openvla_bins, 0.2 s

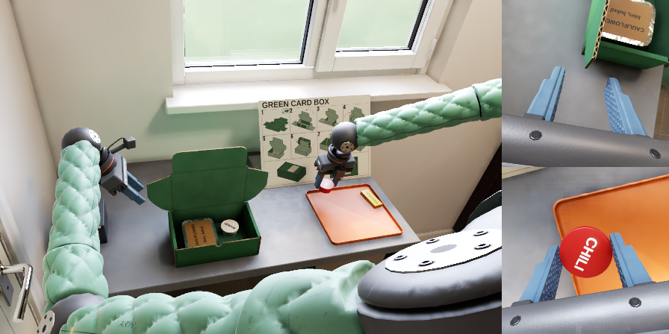R 244 53 1321, -14 66 73, 96 -10 27, 51. L -304 72 1105, 48 59 65, 27 60 -75, 44. Base. Camera 926, 9 -78 -62

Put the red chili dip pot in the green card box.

116 120 101 128 128 128 115 128 128 128 128 128 128 101 128 128 128
